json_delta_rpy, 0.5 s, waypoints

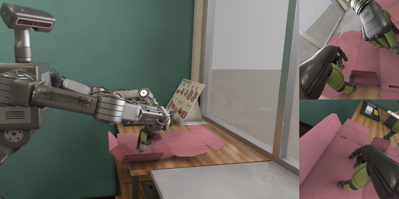R 489 -18 17, -30 1 -95, 6 100 0, 49, tips 15 3 124, 15 90 126, 7 43 74, -10 40 66, -22 39 59. L 616 82 64, 11 -21 -97, -43 87 -23, 28, tips 15 -17 107, 16 -76 107, 6 -44 74, -10 -40 66, -22 -39 60. Base. Camera 303 -1099 444, 20 96 -17, 98 -20 2

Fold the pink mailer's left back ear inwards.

{"right": {"position": {"x": -0.9, "y": -1.1, "z": -10.8}, "rotation": {"roll": -0.9, "pitch": 0.1, "yaw": -0.2}, "grip": 0.52, "thumb": {"thumb_x": -3.0, "thumb_y": 2.0, "thumb_z": -0.1}, "index": {"index_x": -3.0, "index_y": 6.7, "index_z": -1.5}, "middle": {"middle_x": 0.0, "middle_y": 0.0, "middle_z": 0.1}, "ring": {"ring_x": -0.1, "ring_y": 0.1, "ring_z": -0.2}, "little": {"little_x": 0.4, "little_y": 0.6, "little_z": -0.5}}, "left": {"position": {"x": -0.3, "y": -47.1, "z": -41.6}, "rotation": {"roll": -0.1, "pitch": 0.1, "yaw": 0.0}, "grip": 0.28, "thumb": {"thumb_x": 1.0, "thumb_y": -1.2, "thumb_z": -0.6}, "index": {"index_x": 0.0, "index_y": -0.1, "index_z": 0.1}, "middle": {"middle_x": 0.0, "middle_y": 0.4, "middle_z": 0.0}, "ring": {"ring_x": -0.5, "ring_y": 0.2, "ring_z": 0.1}, "little": {"little_x": 0.6, "little_y": 0.1, "little_z": -0.1}}, "base": {"forward": 0.0, "left": 0.2, "turn_left": 0.0}}
